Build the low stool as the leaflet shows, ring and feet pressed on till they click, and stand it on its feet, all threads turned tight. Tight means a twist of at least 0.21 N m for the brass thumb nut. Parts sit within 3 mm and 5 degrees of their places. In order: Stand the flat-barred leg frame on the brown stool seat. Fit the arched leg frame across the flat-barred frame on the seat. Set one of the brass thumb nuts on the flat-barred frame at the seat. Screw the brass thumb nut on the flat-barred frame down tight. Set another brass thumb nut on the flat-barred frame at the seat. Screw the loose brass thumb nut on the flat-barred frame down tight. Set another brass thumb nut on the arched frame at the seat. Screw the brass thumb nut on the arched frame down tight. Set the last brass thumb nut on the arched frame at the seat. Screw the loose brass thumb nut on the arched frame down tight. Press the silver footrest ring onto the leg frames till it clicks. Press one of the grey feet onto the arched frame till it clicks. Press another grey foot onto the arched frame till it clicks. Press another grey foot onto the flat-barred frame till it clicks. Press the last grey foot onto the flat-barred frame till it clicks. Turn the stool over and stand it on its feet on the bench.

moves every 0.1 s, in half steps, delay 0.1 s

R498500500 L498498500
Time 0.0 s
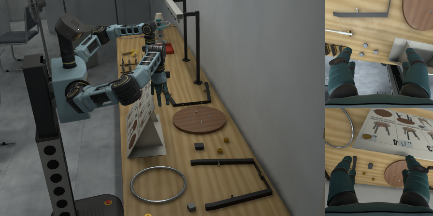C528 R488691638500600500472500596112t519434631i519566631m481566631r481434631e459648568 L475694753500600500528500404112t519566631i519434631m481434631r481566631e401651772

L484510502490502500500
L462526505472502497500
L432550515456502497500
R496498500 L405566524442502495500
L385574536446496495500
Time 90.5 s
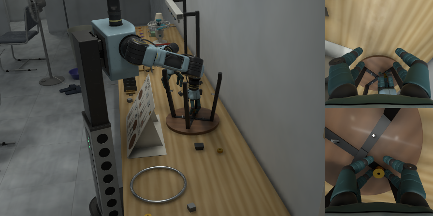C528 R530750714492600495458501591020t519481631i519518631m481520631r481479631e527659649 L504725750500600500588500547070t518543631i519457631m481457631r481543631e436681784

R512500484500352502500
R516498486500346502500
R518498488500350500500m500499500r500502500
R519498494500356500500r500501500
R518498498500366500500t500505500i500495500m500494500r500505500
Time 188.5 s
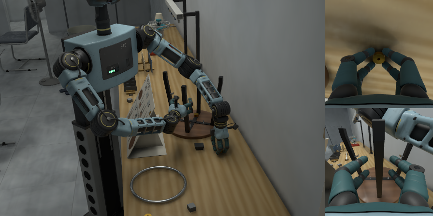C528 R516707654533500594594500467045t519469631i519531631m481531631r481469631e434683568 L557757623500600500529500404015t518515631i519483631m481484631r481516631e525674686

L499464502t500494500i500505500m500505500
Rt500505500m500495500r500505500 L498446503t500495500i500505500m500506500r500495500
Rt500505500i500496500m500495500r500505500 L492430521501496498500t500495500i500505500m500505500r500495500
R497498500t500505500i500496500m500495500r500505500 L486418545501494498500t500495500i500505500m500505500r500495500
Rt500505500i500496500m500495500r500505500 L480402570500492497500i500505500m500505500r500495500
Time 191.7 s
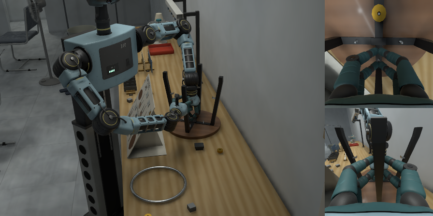C528 R518707658534500594594500466015t519485631i519516630m481516631r481485630e435683570 L527744684500600500594500466000t518505630i519492631m481494631r481506631e517639741

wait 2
Lr500496498
L497494500
L499466504
L502430507
L504390511
L507366508t500498499m500503498r500497498
L516356492499502502500t500503500i500499499m500499499r500501499e460422523
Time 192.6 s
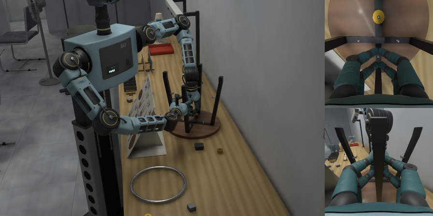C528 R518707658534500594594500466015t519485631i519516630m481516631r481485630e435683570 L528736685500600500594500466000t518505630i519492631m481494631r481506630e515632743

L526358469499506502500t500512501i500490500m500490500r500510500
L542378437496508502500t500517501i500485501m500484501r500516501
L554400408494510501500
L567418388492512501500
L573430380492510501500t500502500i500497500r500503500
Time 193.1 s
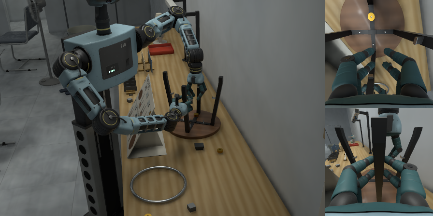C528 R518707658534500594594499466015t519485631i519516630m481516631r481485630e435683570 L535710678500600499593499463023t518520631i519481631m481481631r481519631e512625745

L576444375490506500500m500499500
L579464374491502498500
L573508380492494497500
L564552388496488495500i500501500m500501500
L547594400499484494500t500499500r500499500
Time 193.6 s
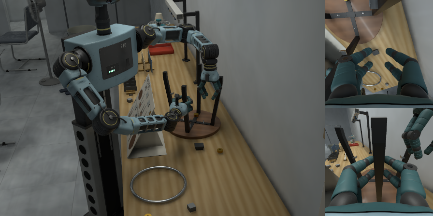C528 R518707658534501594594500466015t519485631i519516630m481516631r481485630e435683570 L549700657499600494591498459028t518522631i519478631m481478631r481522631e525645730

L533618412502484497500
L522634421504484498500
L514640425506484499500
L510642427508486499500
L507640428508486499500
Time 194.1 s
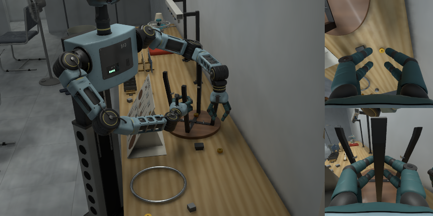C528 R518707658534501594594500466015t519485631i519516630m481516631r481485630e435683570 L558720638500600494595498469026t518521631i519479631m481479631r481521631e530661710

L505630434508488499500
L502612444506490499500
L500576463
hold
hold
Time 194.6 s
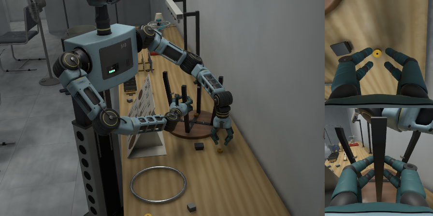C528 R518707658534500594594500466015t519485631i519516630m481516631r481485630e435683570 L560747624499600500597501477026t518521631i519479631m481479631r481521631e527671691

hold
hold
hold
L490516497501500498500
L482532494t500499500i500501500m500501500
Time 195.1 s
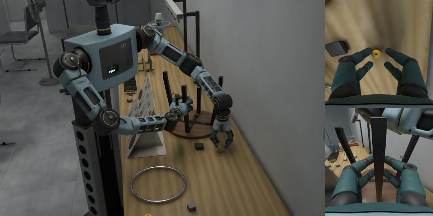C528 R518707658534500594594500466015t519485631i519516630m481516631r481485630e435683570 L560749624500600500597500477026t518521631i519479631m481479631r481521631e527672689

L482546494t500496499i500506499m500507498r500495499
L488546496t500495500i500505500m500506500r500496500
L494534498t500495500i500505500m500505500r500495500
Lt500496500i500504500m500504500r500496500
Lt500495500i500505500m500505500r500496500
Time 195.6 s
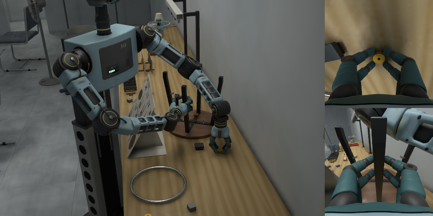C528 R518707658534500594594500466015t519485631i519516630m481516631r481485630e435683570 L558757623500600500597500478016t518516631i519484631m481484631r481517631e525675686

Lt500495500i500505500m500505500r500496500
Lt500495500i500505500m500505500r500496500
Lt500495500i500505500m500505500r500496500
Lt500495500i500505500m500505500r500496500
Lt500501500i500505500m500499500r500496500
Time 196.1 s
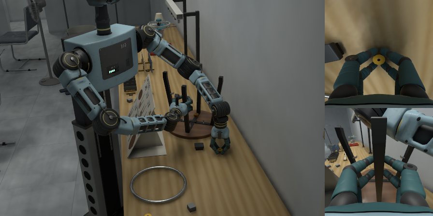C528 R518707658534500594594500466015t519485631i519516630m481516631r481485630e435683570 L558757623500600500597500477003t518510631i519490631m481490631r481511631e524675686

Li500499500r500496500
Lt500496498i500504498m500505498r500497499
Lt500491497i500508496m500512495r500493497
Lt500489496i500513494m500515494r500489494
Lt500494498i500509496m500511496r500492496
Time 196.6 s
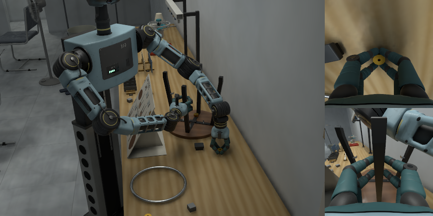C528 R518707658534500594594500466015t519485631i519516630m481516631r481485630e435683570 L558757623500600500597500477000t519506630i519493630m481494630r481508630e524675686

Lt500495498
L497490500
L497480500
L498464499
L499446502501498498500
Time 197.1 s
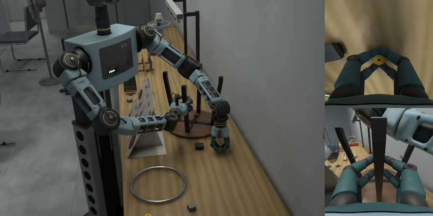C528 R518707658534500594594500466015t519485631i519516630m481516631r481485630e435683570 L558756623500600500597500477000t519506630i519494630m481495630r481508630e525675687

L499426514501492496500
L498408529502488494500
L498388549503482490500t500494498i500510496m500509496r500491496
L495372564506482489500t500493497i500511495m500510495r500490495
L488364579504488491500t500492496i500513494m500511494r500489494
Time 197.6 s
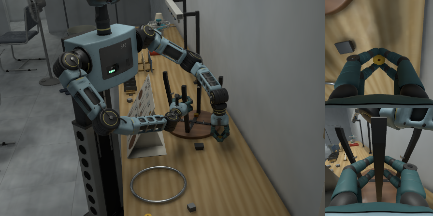C528 R518707658534500594594500466015t519485631i519516630m481516631r481485630e435683570 L558740628505600501599496484000t519506630i519494630m481495630r481508630e528670695

L481366588506498495500
L468374599507510498500m500512494r500488494
L458386609508522503500r500488495
L448398616508532506500
L439412624507540510500
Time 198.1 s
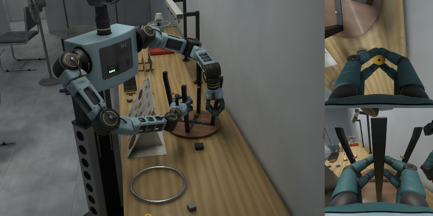C528 R518707658534500594594500466015t519485631i519516630m481516631r481485630e435683570 L553715646508600504598493481000t519505630i519494630m481496630r481507630e529658716

L428432629506546512500
L420452633504546515500
L415480634501540516500
L413508630499526514500e408360586
L419548614496498509500
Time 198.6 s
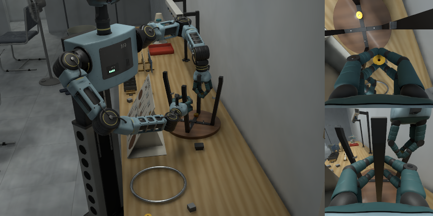C528 R518707658534500594594500466015t519485631i519516630m481516631r481485630e435683570 L540704672503600504589500454000t519505630i519494630m481496630r481507630e519635739

L433584592493474502500
L452610557493468500500
Rt500508497i500488495m500486494 L469622524496476499500
L482628501
L487628490
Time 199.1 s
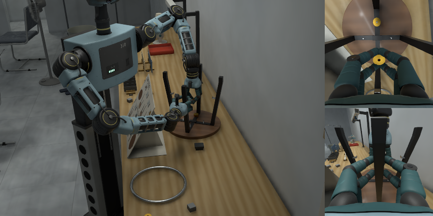C528 R518707658534501594594500466015t519485631i519516630m481516630r481485630e435683570 L529723686500600500594500465000t519505630i519494630m481496630r481507630e510623746

L488618489
L490600487
L492566491
L494534495
hold
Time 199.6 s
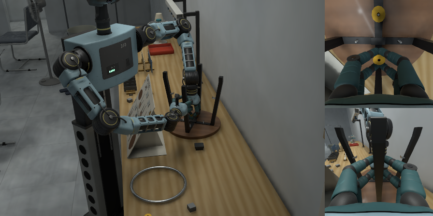C528 R518707658534501594594500466015t519485631i519516630m481516630r481484630e435683570 L528743684500600501594500466000t519505630i519494630m481496630r481507630e517638741

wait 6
L497498498
hold
hold
L494502485
L488506473
L482510464497498500500
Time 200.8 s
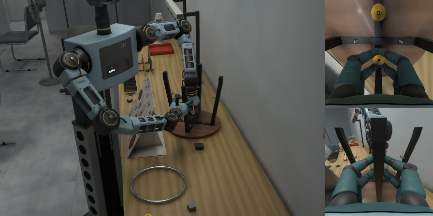C528 R518707658534500594594500466015t519485631i519516630m481516630r481484630e435683570 L527744684500600501594500466000t519505630i519494630m481496630r481507630e517640741

L482512464
L485508474
hold
L495500494
hold
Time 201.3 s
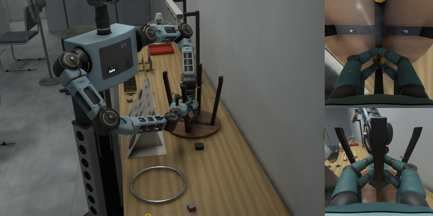C528 R518707658534500594594500466015t519485631i519516630m481516630r481484630e435683570 L525746678500600499594500467000t519505630i519494630m481496630r481507630e518645738

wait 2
L498500499
L497504500
L497508500503502500500
L497510500
L497512500
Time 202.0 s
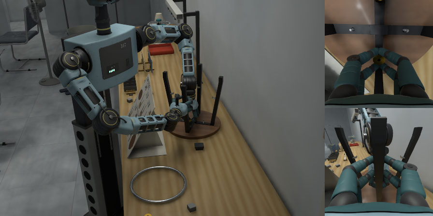C528 R518707658534500594594500466015t519485631i519516630m481516630r481484630e435683570 L525747678500600500594500467000t519505630i519494630m481496630r481507630e518645738

L497512500
L497514500
L498514499
L498512499
L498508499
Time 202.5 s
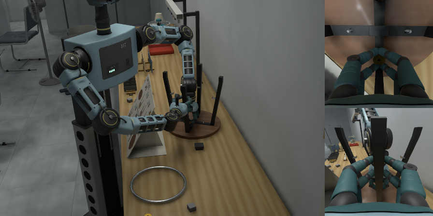C528 R518707658534501594594500466015t519485631i519516630m481516630r481484630e435683570 L525750678500600500594500466000t519505630i519494630m481496630r481507630e519648737

hold
L497498500
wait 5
Lt500494497i500511494m500510495r500490495
Lt500502499i500502497m500500498r500499498
Lt500514501i500488500m500487501r500511500
Lt500518501i500482501m500480501r500517501
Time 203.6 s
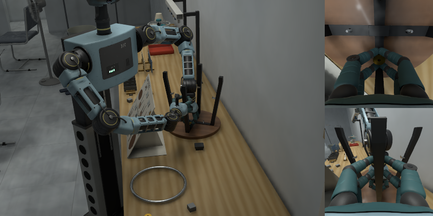C528 R518707658534500594594500466015t519485631i519516630m481516630r481484630e435683570 L525751678500600500594500466000t519507630i519493630m481495629r481508630e519648737

Lt500517502i500481502m500479502r500517502
Lt500509501i500488501r500511501
Li500495500m500495500r500504500
Li500499500r500501500
L497498500504488498500m500501500
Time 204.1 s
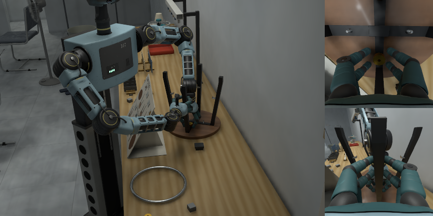C528 R518707658534500594594500466015t519485631i519516630m481516630r481484630e435683570 L525751678500600500594500466033t519525631i519475631m481474631r481525631e519648737

L496496509512458497500
L494494518518428496500
L493494522517408498500
L491494518510398500500t500494500i500509500m500509500r500495500
L489496512504396501500i500510500m500510500
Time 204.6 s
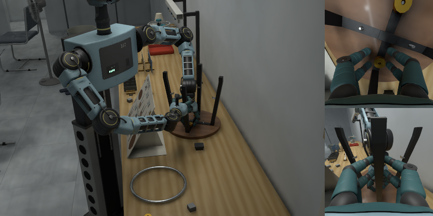C528 R518707658534500594594500466015t519485631i519516630m481516630r481484630e435683570 L524750681500600508600500503033t519525631i519475631m481475631r481525631e519649737

L489498504501424498500t500494500i500505500m500505500r500495500
L499498502501500498500t500494500i500505500m500502500r500495500
L509498504500574500500m500501500r500498500
L516498502500626500500t500497499i500505499m500507498r500495499
L520500500500648500500t500494497i500511496m500514495r500489496
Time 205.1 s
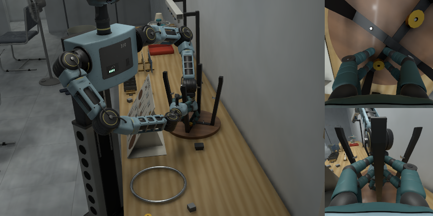C528 R518707658534500594594500466015t519485631i519516630m481516630r481484630e435683570 L524750682499600509599500516015t519515631i519485631m481480632r481520631e518649737

L519500494501656498500t500491495i500516492m500521491r500482492
L519498492501656498500t500491496i500515493m500522491r500481492
L515498486500652500500
L512498484500640500500t500497499i500505498m500520492r500483493
L506498485500624500500t500502501i500498501m500513496r500488496
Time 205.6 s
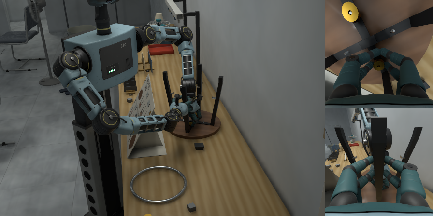C528 R518707658534500594594500466015t519485631i519516630m481516630r481484630e435683570 L528750681507600506563500423000t519509628i519497626m481482631r481519631e519648737

L503498490498580499500t500508503i500489504m500503499r500497500
L498498499498500499500t500511503i500484504m500499500r500501500
L493498510500424500500i500486504m500499500
L488498516500372500500m500499500
L484498515501352498500
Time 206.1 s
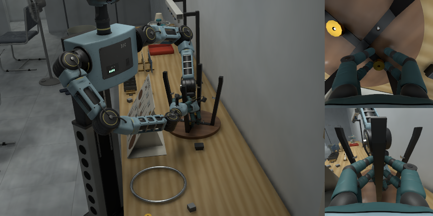C528 R518707658534500594594500466015t519485631i519516630m481516630r481484630e435683570 L529750680508600504549500413020t519519631i519483631m481480631r481520631e518648737

L480498513501348498500r500499500
L477498508501346498500e502502497
L475498504500344500500e502500497
L476498499500344500500t500495500i500505500m500506500r500495500e502500497
L475500496502342501500m500501500r500498500
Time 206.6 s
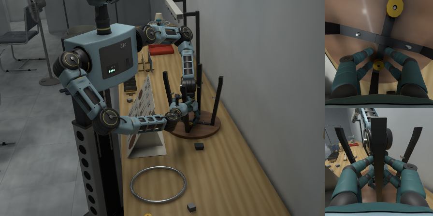C528 R518707658534500594594500466015t519485631i519516630m481516630r481484630e435683570 L525750682501600509600499499023t519520631i519480631m481479632r481521631e518648737

L482500494502378501500t500499500i500502499m500503499
L492500497500466500500t500498499i500506498m500508497r500493498
L504498501500558500500t500494497i500511495m500516494r500486495
L515498504500620500500t500490495i500517492m500521491r500480491
L519498502500646500500i500513494m500520492r500481492
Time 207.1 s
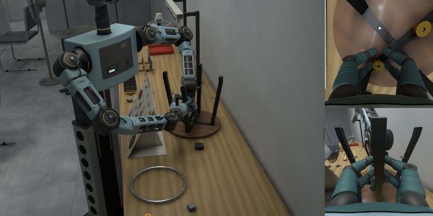C528 R518707658534500594594500466015t519485631i519516630m481516630r481484630e435683570 L523750682497600509593500536006t519513629i519490629m481481631r481518631e518649737

L520498497500654500500t500496498
L519496494500654500500t500499500i500502499m500518493r500484493
L517496490500656500500t500505503i500493504m500507498r500494498
L515496486500656500500t500507503i500490504m500505499r500496499
L512498481498658499500t500507502i500489504m500503499r500498499
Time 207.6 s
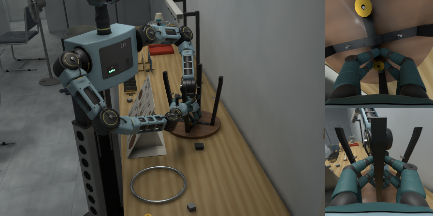C528 R518707658534500594594500466015t519485631i519516630m481516630r481484630e435683570 L528750681506600507578500437001t519511629i519494627m481481631r481519631e519648737

L506498485498622499500t500506502i500490503m500501500r500499500
L499498494498534499500t500505501i500491502m500499500r500501500
L492498507501442498500i500494501
L488498513500380500500
L484498515500354500500
